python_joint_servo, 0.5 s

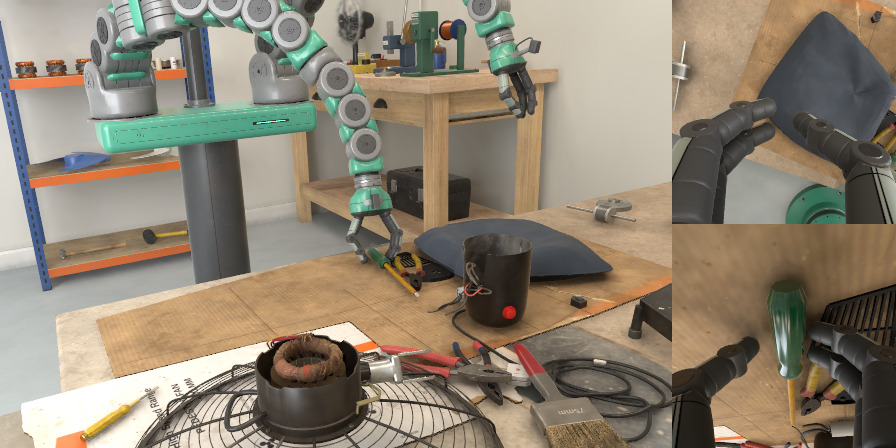R joints -15 26 -23 15 -12 11 -8, 594 210 24, 29 -6 -96, 18 98 0, 41, tips 0 -30 145, 12 28 146, -12 29 147. L joints 25 13 8 23 -10 10 79, 647 559 311, 35 12 -93, 31 -95 0, 14, tips 0 16 145, 12 -15 147, -12 -15 147. Camera 1658 -371 464, -87 40 -29, 43 90 -5
right.servo_j([-0.270, 0.446, -0.409, 0.264, -0.209, 0.199, -0.136])
right.gripper.move(0.041)
right.move_thumb(0.000, -0.030, 0.145)
right.move_index(0.012, 0.028, 0.146)
right.move_middle(-0.012, 0.029, 0.147)
left.servo_j([0.445, 0.227, 0.134, 0.397, -0.180, 0.166, 1.375])
left.gripper.move(0.014)
left.move_thumb(0.000, 0.016, 0.145)
left.move_index(0.012, -0.015, 0.147)
left.move_middle(-0.012, -0.015, 0.147)

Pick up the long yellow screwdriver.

right.servo_j([-0.270, 0.446, -0.409, 0.264, -0.213, 0.199, -0.132])
right.gripper.move(0.027)
right.move_thumb(0.000, -0.021, 0.145)
right.move_index(0.012, 0.023, 0.146)
right.move_middle(-0.012, 0.020, 0.147)
left.move_index(0.012, -0.015, 0.146)
left.move_middle(-0.012, -0.015, 0.146)
